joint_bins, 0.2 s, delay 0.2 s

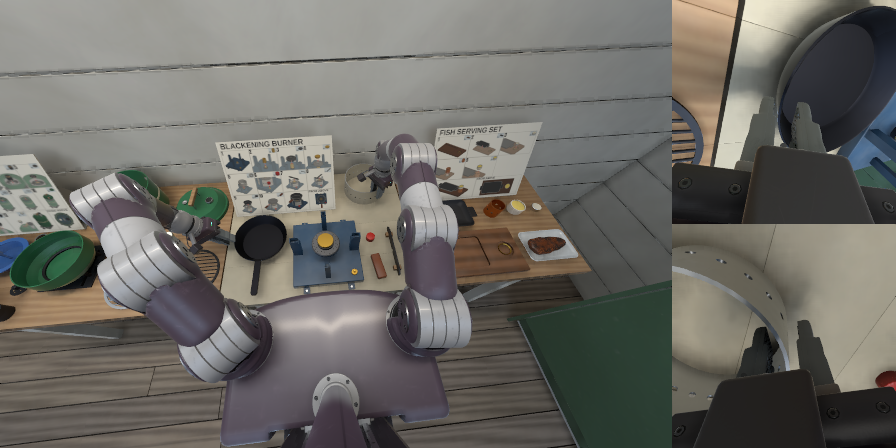R joints 5 68 5 59 0 48 55, 594 -235 60, 0 0 -100, -87 -50 0, 26. L joints 37 46 31 75 34 49 -55, 425 351 65, 7 -47 -88, 13 -87 47, 19. Torso joints 724. Base. Camera 12 -6 805, 51 -5 -86, -10 -100 0

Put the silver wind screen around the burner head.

128 129 127 127 128 129 128 0 128 128 128 128 128 128 128 52 128 128 128 128
